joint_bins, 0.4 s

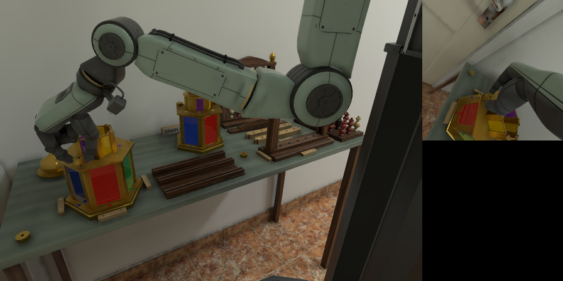R joints -8 -4 116 -6 -71 -20, 551 45 165, 12 -28 -95, 93 37 1, 8, tips 20 36 149, 21 75 151, 9 53 80, -13 50 72. Torso joints 753. Base. Camera 201 469 423, 14 -89 -43, -99 -15 -1

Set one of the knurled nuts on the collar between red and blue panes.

128 127 124 128 133 129 0 128 128 128 128 128 128 128 128 129 128 128 129 128 128 128 128
